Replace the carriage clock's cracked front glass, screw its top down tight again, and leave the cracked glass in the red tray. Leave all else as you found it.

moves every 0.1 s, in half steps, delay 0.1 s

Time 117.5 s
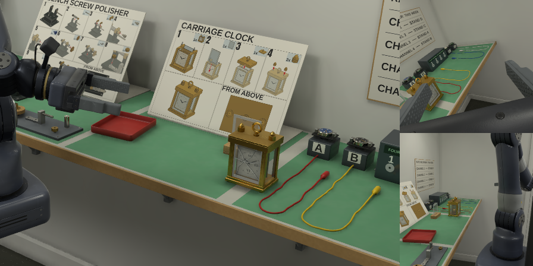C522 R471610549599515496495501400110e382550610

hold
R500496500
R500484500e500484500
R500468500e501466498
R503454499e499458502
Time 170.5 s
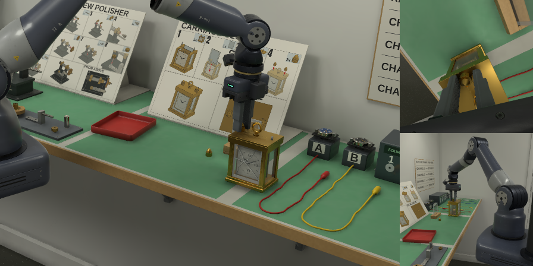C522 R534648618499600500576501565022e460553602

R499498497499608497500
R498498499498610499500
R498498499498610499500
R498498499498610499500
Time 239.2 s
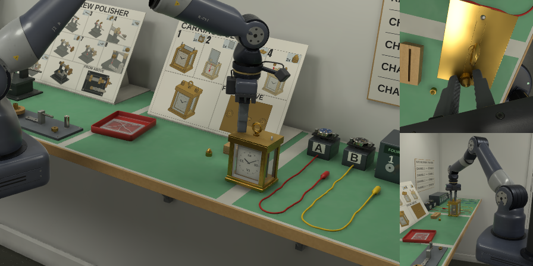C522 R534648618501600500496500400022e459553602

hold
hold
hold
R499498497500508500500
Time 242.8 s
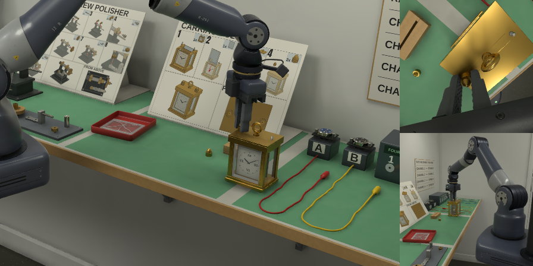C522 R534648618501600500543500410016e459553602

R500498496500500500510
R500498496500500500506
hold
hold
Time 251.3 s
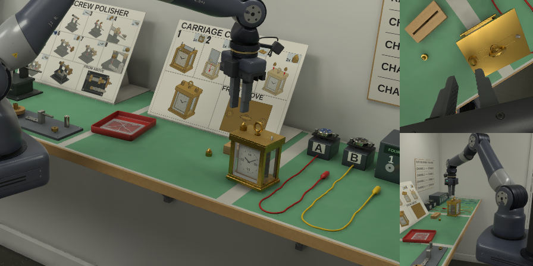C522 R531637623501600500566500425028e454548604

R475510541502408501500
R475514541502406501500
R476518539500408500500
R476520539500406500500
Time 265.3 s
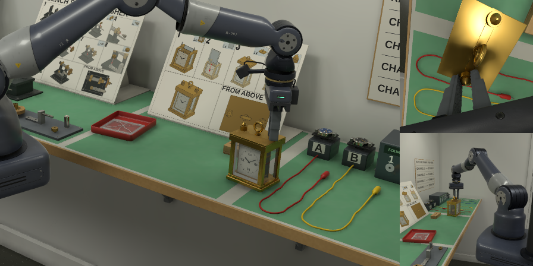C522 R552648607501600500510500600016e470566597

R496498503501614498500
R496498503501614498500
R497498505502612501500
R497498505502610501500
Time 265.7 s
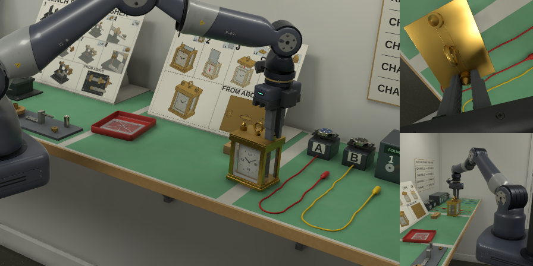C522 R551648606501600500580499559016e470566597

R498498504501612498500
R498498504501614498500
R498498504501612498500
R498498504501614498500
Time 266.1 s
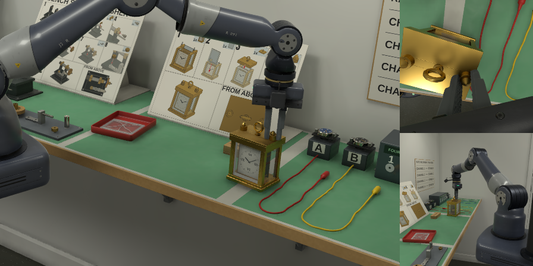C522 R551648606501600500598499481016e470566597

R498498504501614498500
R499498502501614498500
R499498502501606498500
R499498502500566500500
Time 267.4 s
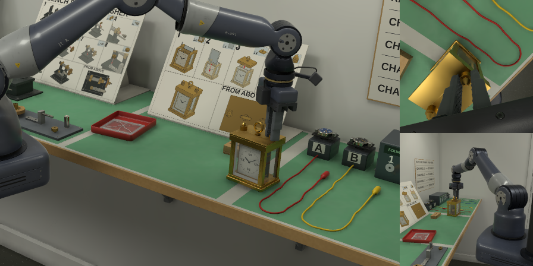C522 R551648607501600501535500406016e470566597

hold
hold
R498498499500492500500
R498498499500454500500
R498498499500412500500
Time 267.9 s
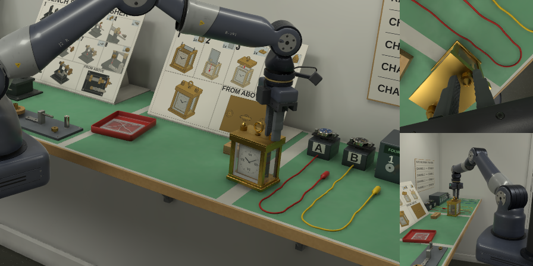C522 R551648607501600501541500409022e470566597

R498498499500394500500
R498498499500392500500
R498500499500390500500
R497500501500390500500
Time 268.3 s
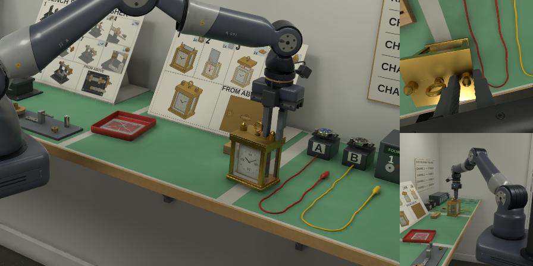C522 R551648607501600500590499455022e470566597

R497498501500390500500
R497496501500390500500
R498498499500392500500
R498498499500390500500
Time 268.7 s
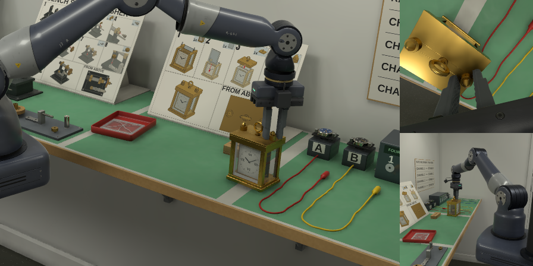C522 R551648607501600500593499535022e470566597

R498498499500388500500
R497498501502390501500
R497498501502392501500
R496498498500390500500
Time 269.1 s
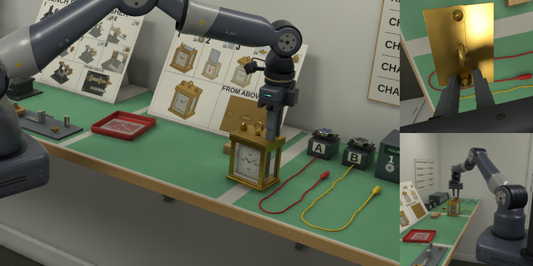C522 R551648607501600500537499593022e470566597

R496498498500390500500
R496498500500388500500
R498498499500390500500
R498498499500390500500
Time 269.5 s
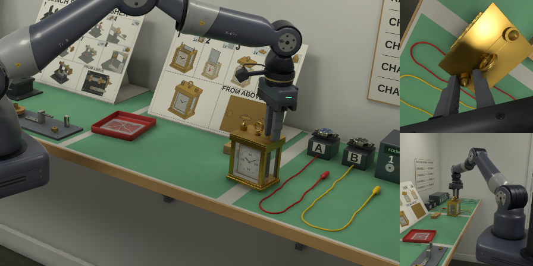C522 R551648607501600500456500590022e470566597

R496500498500392500500
R496498498500390500500
R498498499500392500500
R498498499500390500500
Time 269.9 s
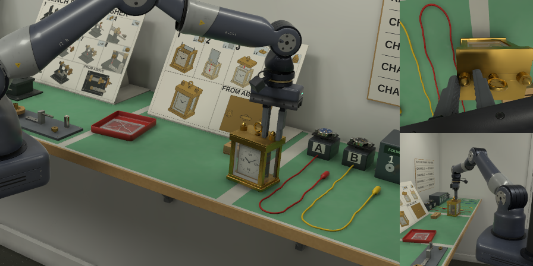C522 R551648607501600500402501519022e470566597

R498498499500390500500
R498498499500390500500
R498498499500390500500
R498498499500390500500
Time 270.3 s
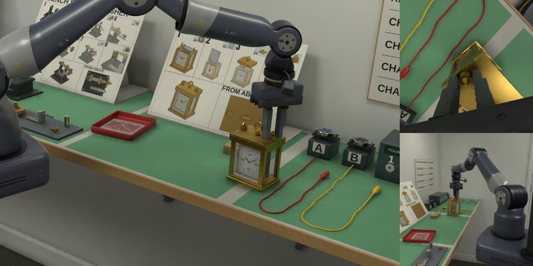C522 R551648607501600500414501449022e470566597

R498498499500390500500
R498498499500398500500
R498498499500436500500
R498498499500478500500
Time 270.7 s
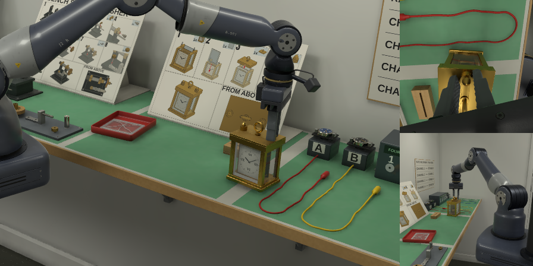C522 R551648607501600500477500403022e470566597

hold
R498498499501500498478
hold
hold
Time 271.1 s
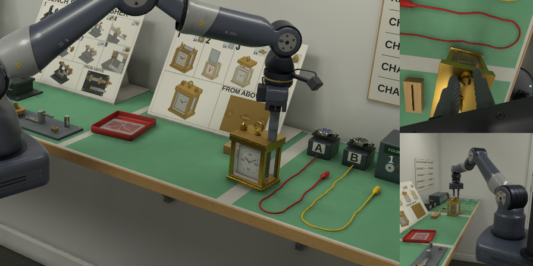C522 R551648607502600500487500401018e470566597

hold
R497498501502508501500
R497498501502546501500
R497498501500586500500
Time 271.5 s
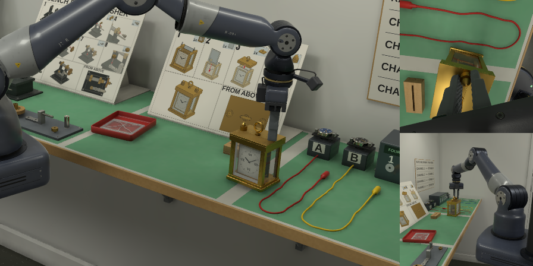C522 R551648607502600500485501401016e470566597

R496498500500606500500
R496498500500610500500
R496498500500610500500
R496498500500610500500
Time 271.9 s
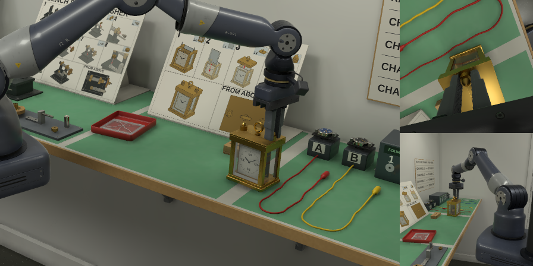C522 R551648607501600500417501445016e470566597

R496498500500610500500
R495498502500608500500
R495498502500608500500
R495498502500610500500
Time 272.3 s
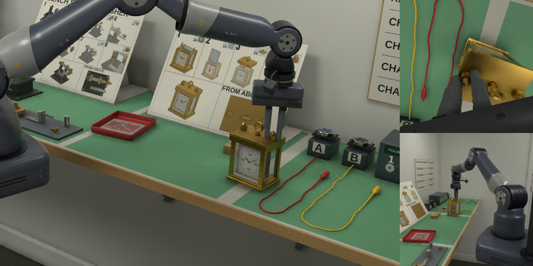C522 R551648607501600500403501523016e470566597

R495498502500612500500
R495498502500610500500
R495498502500608500500
R496498503500610500500
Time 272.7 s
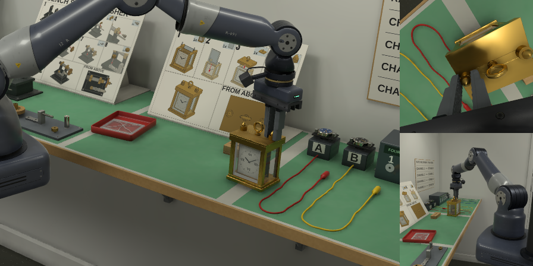C522 R551648607501600500443501582016e470566597

R496498503500612500500
R496498503500610500500
R496498503500608500500
R496498503500610500500
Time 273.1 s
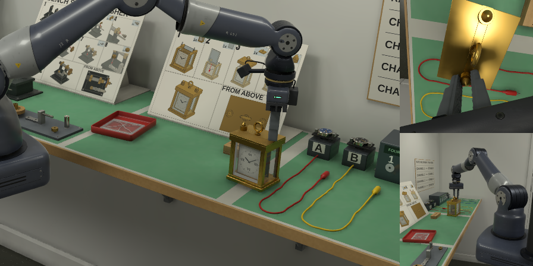C522 R552648607501600500532500595016e470566597

R496498503500610500500
R496498503501610498500
R496498503501608498500
R498498504500612500500
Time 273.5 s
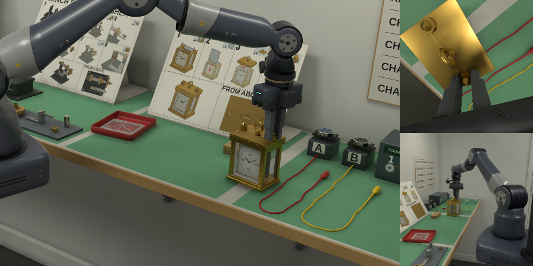C522 R552648607501600500586499550016e470566597

R498498504500610500500
R499498502501610498500
R497498501501608498500
R497498501501610498500
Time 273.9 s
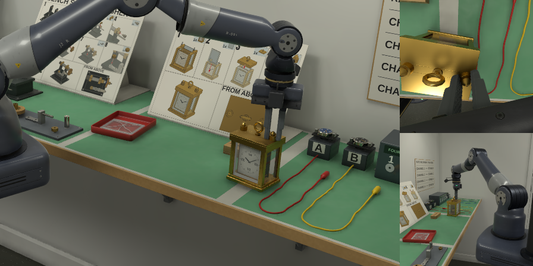C522 R551648607501600500595499469016e470567597

R497498501501610498500
R497498501501600498500
R497498501500566500500
hold
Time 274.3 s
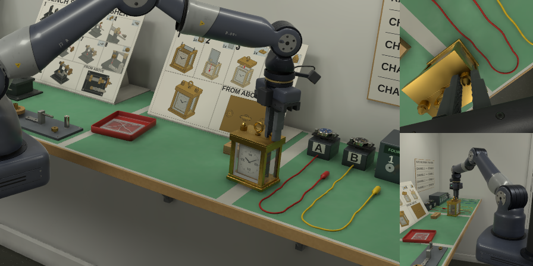C522 R551648607501600500539500408016e470566597

hold
hold
R497498501500500500510
R497498501500500500506
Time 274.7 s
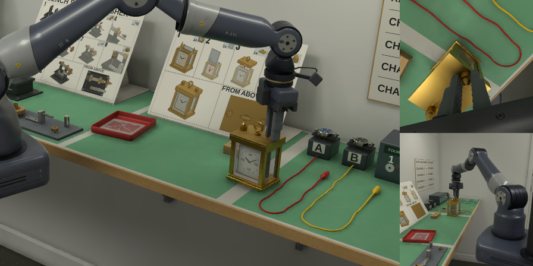C522 R551648607501600500535500406018e470566597

hold
hold
R499498497500476500500
R498498499500432500500
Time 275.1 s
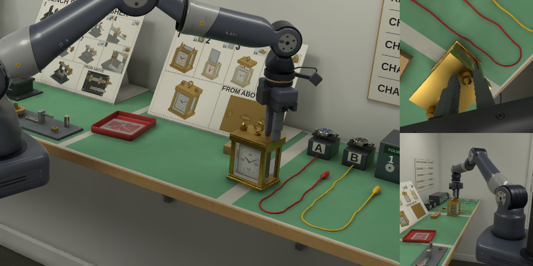C522 R551648607501600500537500407022e470566597

R498498499500400500500
R498498499500390500500
R498498499500390500500
R497498501500390500500
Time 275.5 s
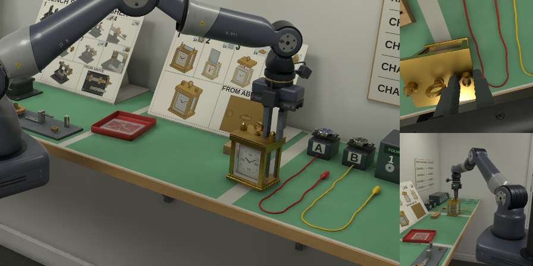C522 R551648607501600500589499455022e470567597

R497498501500390500500
R498498499502390501500
R498498499502390501500
R497498501500390500500
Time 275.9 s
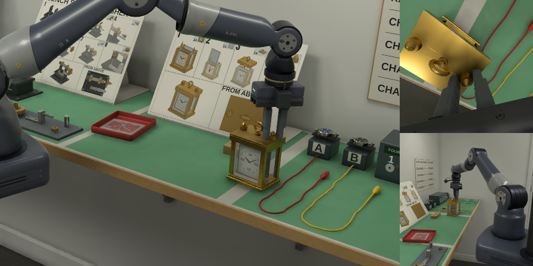C522 R551648607501600500589499545022e470567597

R497498501500390500500
R497498501500390500500
R498500499500390500500
R497498501500390500500
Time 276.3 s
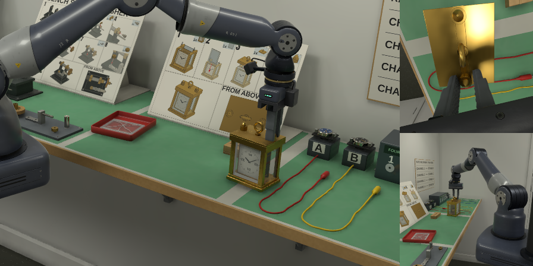C522 R551648607501600500537499593022e470566597

R496498500500390500500
R496498498500392500500
R496498498500392500500
R498498499500390500500
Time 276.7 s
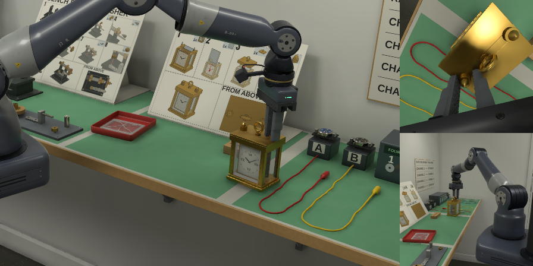C522 R551648607501600500457501590022e470566597

R498498499500390500500
R496498498500388500500
R496498498500390500500
R496498498500390500500
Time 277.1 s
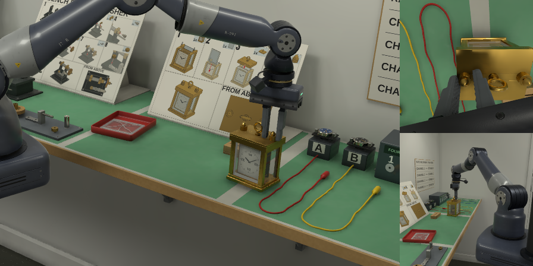C522 R551648607502600500404501529022e470566597

R498498499500390500500
R498498499500390500500
R498498499500390500500
R498498499500390500500
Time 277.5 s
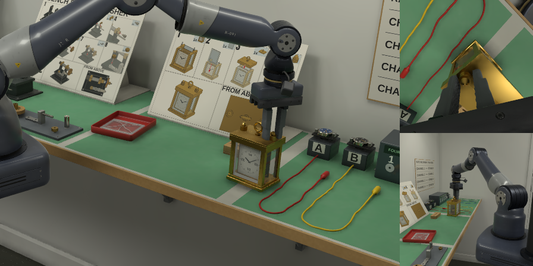C522 R551648607501600501414501449022e470566597

R498498499500390500500
R499498497500390500500
R498498499500414500500
R498498499500460500500
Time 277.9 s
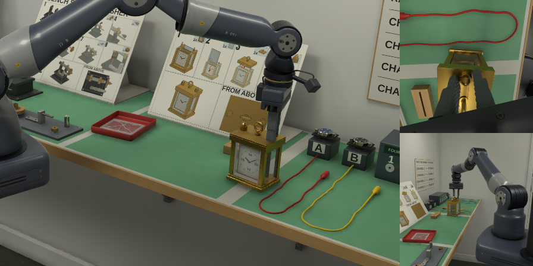C522 R551648607501600500482500402022e470566597

hold
hold
R498500499501500498478
hold
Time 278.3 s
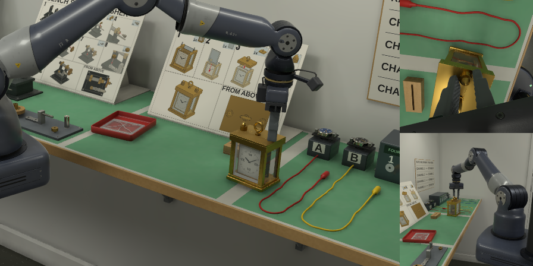C522 R551648607501600500487500401020e470566597

R498498499
hold
R498498499500524500500
R498498499500566500500
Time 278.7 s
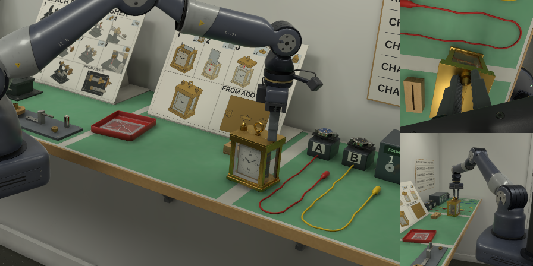C522 R551648607501600501485501401016e470566597

R496498498500596500500
R496498498500606500500
R496498500500606500500
R496498500500606500500
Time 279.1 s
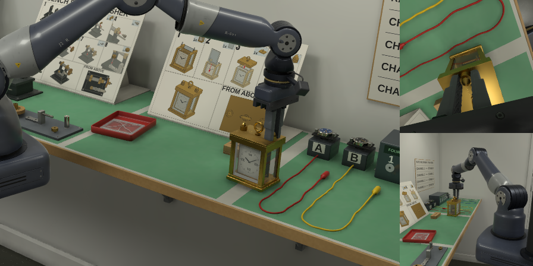C522 R551648607502600501425502434016e470566597

R496498500500606500500
R496498500500606500500
R496498500500606500500
R496498500500608500500
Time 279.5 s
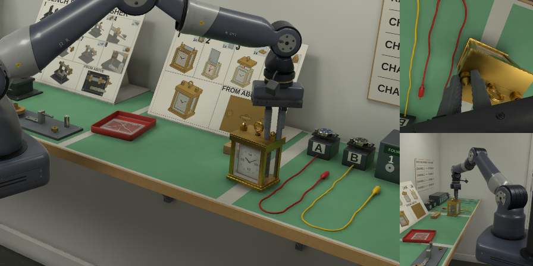C522 R552648607502600500400502508016e470566597

R495498502500606500500
R495498502500606500500
R495498502502606501500
R495498502502606501500
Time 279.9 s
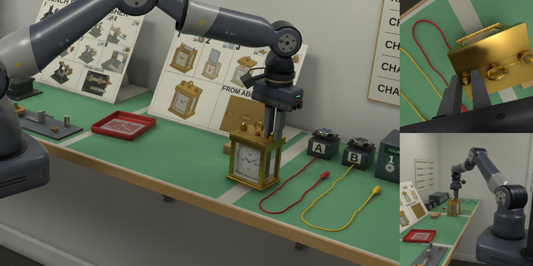C522 R552648607502600500444501583016e470566597

R495498502502608501500
R494498504500606500500
R494498504500606500500
R496498504502606501500
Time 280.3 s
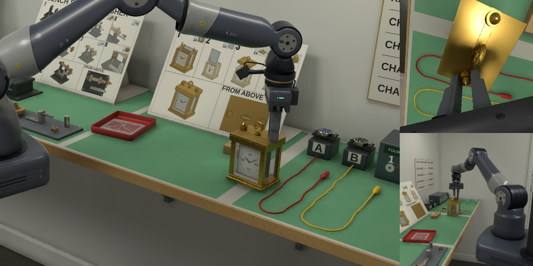C522 R552648607502600500511500599016e470566597

R496498503502606501500
R496498504502606501500
R498498504500606500500
R498498504501608498500
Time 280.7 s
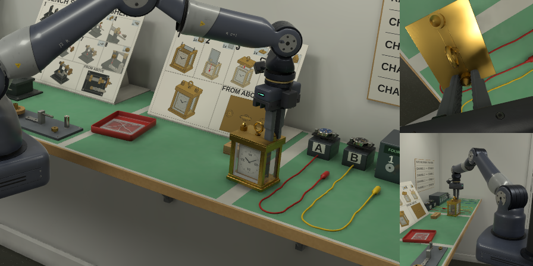C522 R551648607501600500579499562016e470567597

R499498502501608498500
R500498500501606498500
R498498499500584500500
R498498499500540500500
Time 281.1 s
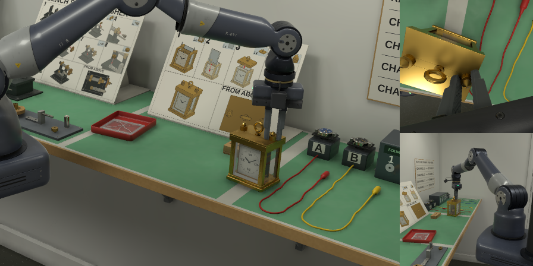C522 R552648607501600500599499488017e470566597

hold
R498498499500502500500
hold
hold
R498498499500538500500
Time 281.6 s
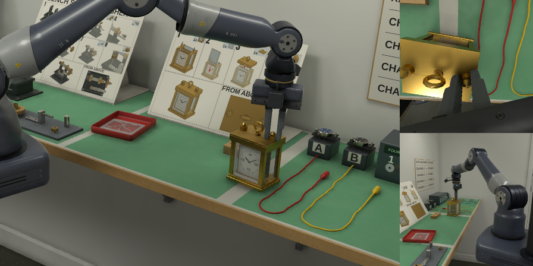C522 R552648607501600500598499478016e470567597

R496498498500578500500
R496498498500592500500
R496498500500586500500
R497498501500554500500
